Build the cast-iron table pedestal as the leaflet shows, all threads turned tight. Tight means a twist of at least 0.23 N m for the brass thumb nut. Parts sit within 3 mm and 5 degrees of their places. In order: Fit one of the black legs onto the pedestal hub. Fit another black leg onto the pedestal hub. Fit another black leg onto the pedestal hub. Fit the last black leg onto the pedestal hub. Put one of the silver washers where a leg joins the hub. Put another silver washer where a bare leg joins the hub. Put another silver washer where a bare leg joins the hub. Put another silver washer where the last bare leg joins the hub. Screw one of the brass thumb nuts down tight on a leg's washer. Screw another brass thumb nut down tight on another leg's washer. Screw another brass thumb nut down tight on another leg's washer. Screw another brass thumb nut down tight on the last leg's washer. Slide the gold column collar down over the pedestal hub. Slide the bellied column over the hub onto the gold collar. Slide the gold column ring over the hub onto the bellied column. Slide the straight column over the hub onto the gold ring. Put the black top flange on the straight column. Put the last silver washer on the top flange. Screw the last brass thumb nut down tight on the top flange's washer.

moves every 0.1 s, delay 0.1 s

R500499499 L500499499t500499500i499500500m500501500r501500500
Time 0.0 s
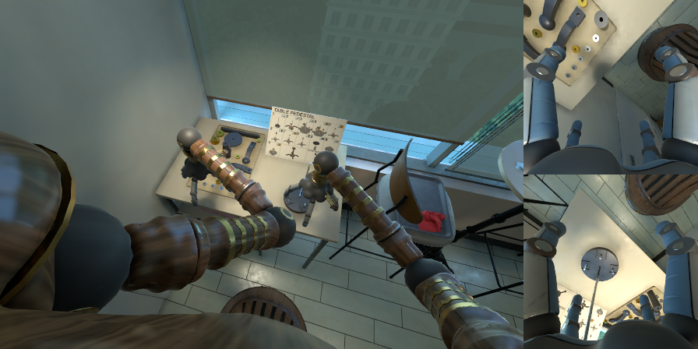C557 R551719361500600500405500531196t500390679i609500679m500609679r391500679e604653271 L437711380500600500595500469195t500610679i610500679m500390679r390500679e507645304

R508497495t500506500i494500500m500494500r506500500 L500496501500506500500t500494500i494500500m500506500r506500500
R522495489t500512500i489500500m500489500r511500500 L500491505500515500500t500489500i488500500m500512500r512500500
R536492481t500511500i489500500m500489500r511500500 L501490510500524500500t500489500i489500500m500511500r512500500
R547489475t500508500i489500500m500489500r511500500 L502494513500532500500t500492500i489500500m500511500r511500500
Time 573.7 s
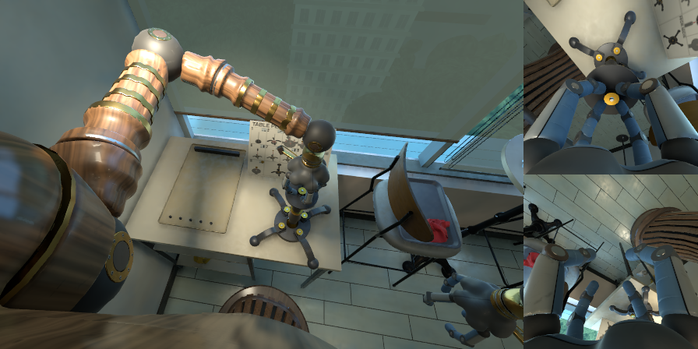C557 R637692259500600500405500531080t500450679i550500679m500550679r450500679e654572169 L533672348500600500484500599033t500526679i526500679m500474679r474500679e439568376

L499500499500452500500
L499499499500452500500e496513499
L498499499500453500500
L498499500501453500500
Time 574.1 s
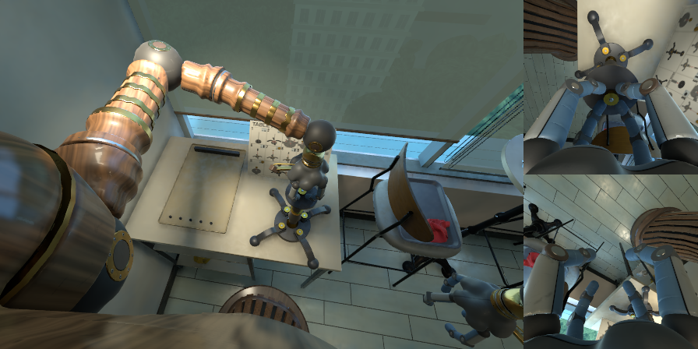C557 R637692259500600500405500531080t500450679i550500679m500550679r450500679e654572169 L534672348500600500422500562033t500526679i526500679m500474679r474500679e437574375

L498500499500452500500e496515498
L499500499500452499500
L499499499500453499500
L498499499500453500500e498515497
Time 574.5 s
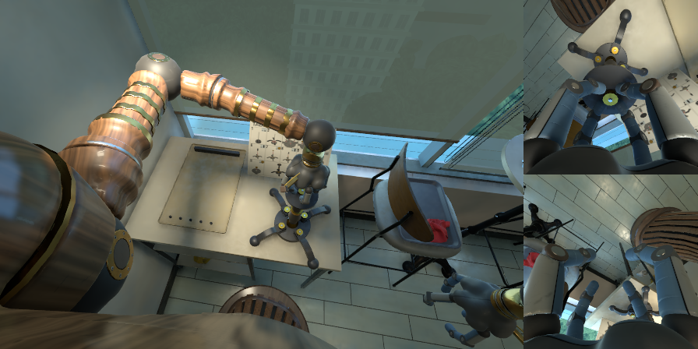C557 R637691259500600500405500531080t500450679i550500679m500550679r450500679e654572169 L534672348500600500400500494033t500526679i526500679m500474679r474500679e435581374

L498500499500453500500
L499500499500453500500
L499500499500452500500e498519495
L498499499500452500500
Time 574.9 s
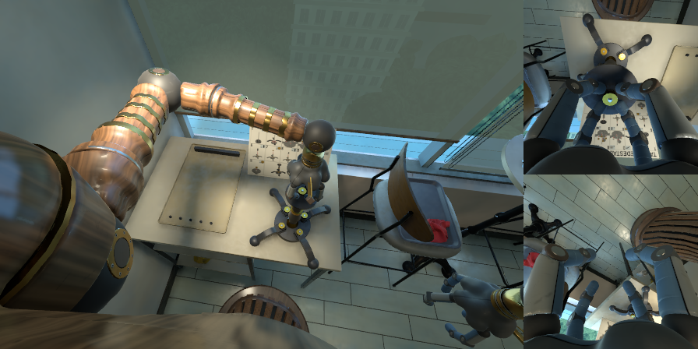C557 R637691259500600500405500531080t500450679i550500679m500550679r450500679e654572169 L534672348500600500429500430033t500526679i526500679m500474679r474500679e433589372

L498499499501453500500e498518495
L499500499501452500500
L499500499500452499500e499521493
L498499500500467499500
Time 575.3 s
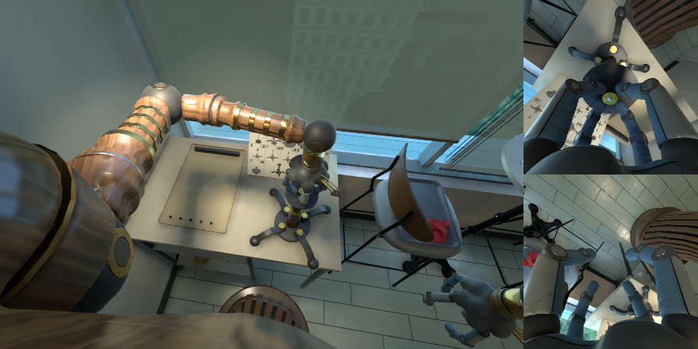C557 R637691259500600500405500531080t500450679i550500679m500550679r450500679e654572169 L534672348500600500495500400033t500526679i526500679m500474679r474500679e432597370

hold
L498500499500498500500
hold
Lt500498500i499500500m500503500r502500500
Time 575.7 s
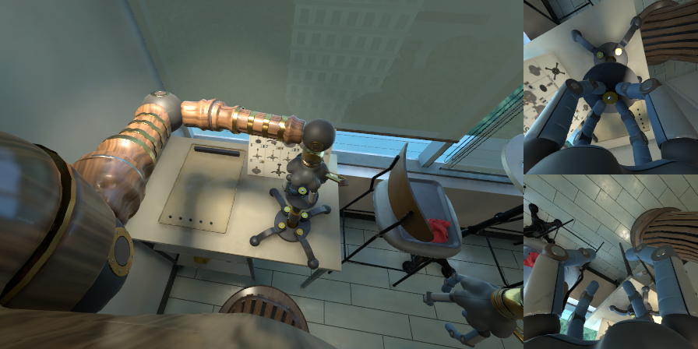C557 R637691259500600500405500531080t500450679i550500679m500550679r450500679e654572169 L534672348500600500525500403033t500526679i526500679m500474679r474500679e431601368

L500499499t500495500i496500500m500506500r506500500
L500500499500502500500t500495500
L499500499500518500500t500495500i495500500m500506499r506500499
L498500499500537500500t500499500i495500500m500502499r501500499e505483506
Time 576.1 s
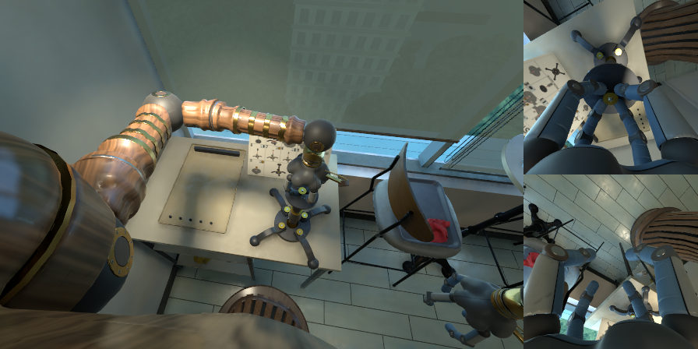C557 R637691259500600500405500531080t500450679i550500679m500550679r450500679e654572169 L534672348500600500524500403025t500522679i523500679m500478680r478500680e431601368

L498500499500547500500i498500500
L499499499500550500500t500496497i495500497m501508496r506500497e504476508
L498499499500550500500t500492496i491500495m501513494r512500495
L498499499500548500500t500490495i487500493m501516492r516499493
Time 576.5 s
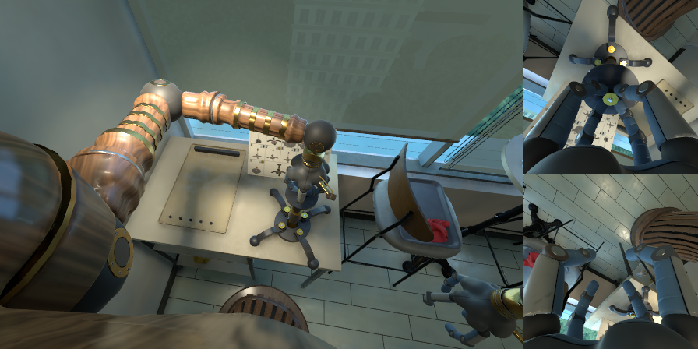C557 R637691259500600500405500531080t500450679i550500679m500550679r450500679e654572169 L534672348500600500460500409024t500521679i522500679m499478680r478500679e433592371

L499499499500547500500e506481505
L499499499500548500500r514499493
L499499499500548500500e507482504
L499499498500547500500
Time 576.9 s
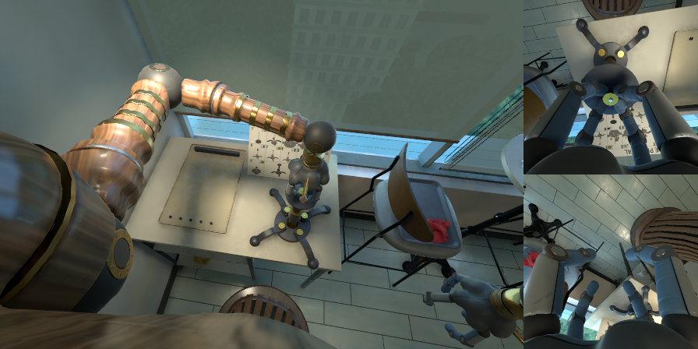C557 R637692259500600500405500531080t500450679i550500679m500550679r450500679e654572168 L534673348500600501409500460022t500520679i521500679m499479679r480500679e434584373

L499499498500547500500e507484503
L498499498500548501500
L498499498500548501500e507483503
L498498499499547500500
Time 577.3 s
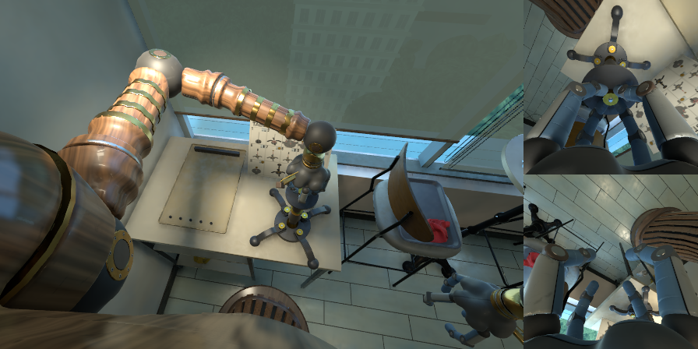C557 R637692259500600500405500531080t500450679i550500679m500550679r450500679e654572168 L534673348500600501405499531021t500520679i521500679m499479679r480501679e437577375

L498498498499547500500
L498499498500548500500e508486501
L498499498500548500500i488501493m502514493
L498499499500538500500
